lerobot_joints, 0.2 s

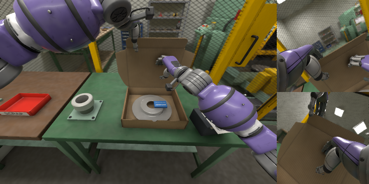R joints 71 38 -39 109 12 -43 44, 658 -112 218, 70 23 -68, 65 18 74, 57, tips 15 10 125, 21 83 126, 4 80 125, -12 78 121. L joints 126 26 -75 93 47 -74 65, 646 5 347, 40 -15 -90, -91 8 -41, 50, tips 15 -17 124, 21 -82 125, 4 -82 126, -12 -81 122. Torso joints 419. Base. Head 0 39. Camera 174 0 462, 78 0 -63, 0 -100 0
{"right_j1.pos": 70.8, "right_j2.pos": 38.2, "right_j3.pos": -39.0, "right_j4.pos": 108.9, "right_j5.pos": 12.0, "right_j6.pos": -42.7, "right_j7.pos": 43.6, "right_grip.pos": 59, "right_thumb_x.pos": 15.2, "right_thumb_y.pos": 9.9, "right_thumb_z.pos": 124.6, "right_index_x.pos": 21.2, "right_index_y.pos": 83.5, "right_index_z.pos": 125.6, "right_middle_x.pos": 4.0, "right_middle_y.pos": 79.7, "right_middle_z.pos": 124.7, "right_ring_x.pos": -12.2, "right_ring_y.pos": 78.0, "right_ring_z.pos": 121.2, "left_j1.pos": 125.7, "left_j2.pos": 25.9, "left_j3.pos": -75.0, "left_j4.pos": 93.2, "left_j5.pos": 47.3, "left_j6.pos": -73.5, "left_j7.pos": 65.0, "left_grip.pos": 52, "left_thumb_x.pos": 15.2, "left_thumb_y.pos": -17.1, "left_thumb_z.pos": 124.1, "left_index_x.pos": 20.8, "left_index_y.pos": -82.0, "left_index_z.pos": 125.3, "left_middle_x.pos": 3.9, "left_middle_y.pos": -81.6, "left_middle_z.pos": 126.2, "left_ring_x.pos": -12.3, "left_ring_y.pos": -80.5, "left_ring_z.pos": 122.0, "t1.pos": 419.3, "forward.pos": 0.0, "left.pos": 0.0, "turn_left.pos": 0.0, "pan.pos": -0.1, "tilt.pos": 39.0}

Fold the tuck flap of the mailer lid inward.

{"right_j1.pos": 71.7, "right_j2.pos": 38.0, "right_j3.pos": -39.6, "right_j4.pos": 107.6, "right_j5.pos": 13.1, "right_j6.pos": -42.6, "right_j7.pos": 43.2, "right_grip.pos": 62, "right_thumb_x.pos": 15.2, "right_thumb_y.pos": 9.2, "right_thumb_z.pos": 124.3, "right_index_x.pos": 21.2, "right_index_y.pos": 83.6, "right_index_z.pos": 125.6, "right_middle_x.pos": 3.6, "right_middle_y.pos": 83.8, "right_middle_z.pos": 125.2, "right_ring_x.pos": -12.2, "right_ring_y.pos": 86.6, "right_ring_z.pos": 121.7, "left_j1.pos": 122.4, "left_j2.pos": 28.2, "left_j3.pos": -76.2, "left_j4.pos": 99.8, "left_j5.pos": 42.4, "left_j6.pos": -73.6, "left_j7.pos": 69.4, "left_grip.pos": 36, "left_thumb_x.pos": 15.2, "left_thumb_y.pos": -17.1, "left_thumb_z.pos": 124.1, "left_index_x.pos": 20.8, "left_index_y.pos": -74.5, "left_index_z.pos": 125.3, "left_middle_x.pos": 3.9, "left_middle_y.pos": -75.4, "left_middle_z.pos": 124.6, "left_ring_x.pos": -12.1, "left_ring_y.pos": -77.1, "left_ring_z.pos": 121.7, "t1.pos": 418.9, "forward.pos": 0.1, "left.pos": 0.0, "turn_left.pos": 0.0, "pan.pos": -0.1, "tilt.pos": 39.0}
